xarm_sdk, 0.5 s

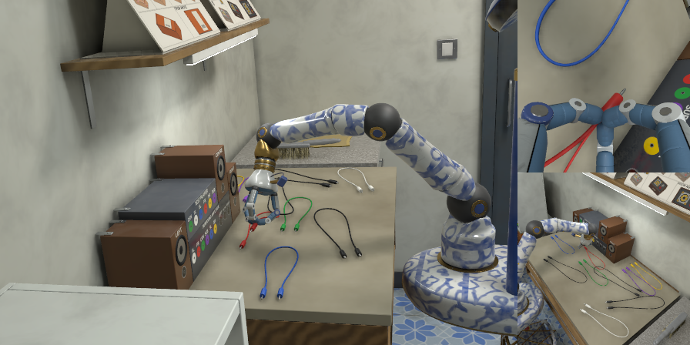R 600 193 62, 4 54 -84, 89 36 28, 2, tips 0 -10 132, 6 3 129, -8 6 133. Base. Camera 29 1586 687, 35 -89 -30, -94 -34 -8
arm.set_servo_cartesian([599.7, 193.3, 62.4, 161.7, -27.9, 120.8])
arm.set_gripper_position(9)
arm.move_thumb(0.0, -9.6, 132.1)
arm.move_index(5.8, 3.2, 128.9)
arm.move_middle(-7.9, 6.3, 132.5)
base.move(0.0, 0.0, 0.0)

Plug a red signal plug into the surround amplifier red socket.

arm.set_servo_cartesian([595.9, 213.7, 72.4, 161.9, -28.6, 116.1])
arm.set_gripper_position(0)
arm.move_thumb(0.0, -2.7, 128.2)
arm.move_index(3.1, 1.8, 127.4)
arm.move_middle(0.6, -0.3, 125.5)
base.move(-0.1, -0.1, 0.0)
